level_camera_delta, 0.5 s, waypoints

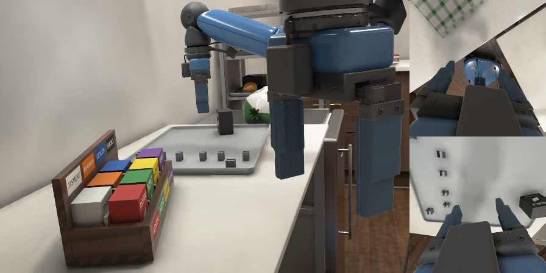R -19 165 1063, -1 100 0, -6 0 100, 74. L 95 122 332, 0 100 0, -42 0 91, 94. Base. Camera 287, -2 23 97, 100 8 0

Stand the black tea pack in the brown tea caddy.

R560505668501497500500 L500500500 B500500500
